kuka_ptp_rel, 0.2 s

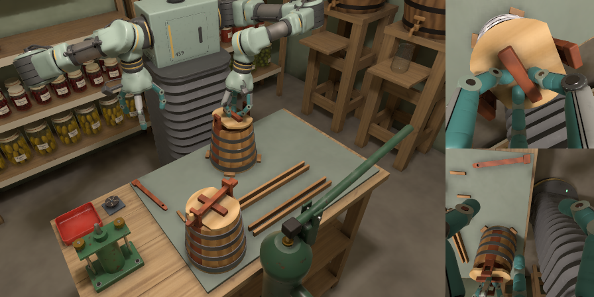R joints 102 61 -79 124 -121 131 38, 380 -289 289, 0 0 -100, -94 34 0, 109, tips 0 -63 147, 54 31 147, -55 31 147. L joints 101 23 -96 111 -107 86 -21, 434 0 214, 2 -22 -97, 11 -97 22, 19, tips 0 20 146, 13 -10 144, -13 -10 144. Torso joints 377. Base. Camera 1245 -475 856, -67 35 -65, 49 87 -4

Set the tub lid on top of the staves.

R: PTP_REL {A1 0.01, A2 -0.06, A3 0.01, A4 0.01, A5 0.00, A6 0.02, A7 0.06}
R: GRIP(109.9)
L: PTP_REL {A1 0.71, A2 -2.48, A3 -1.72, A4 -1.86, A5 0.04, A6 2.08, A7 -0.66}
L: GRIP(4.5)
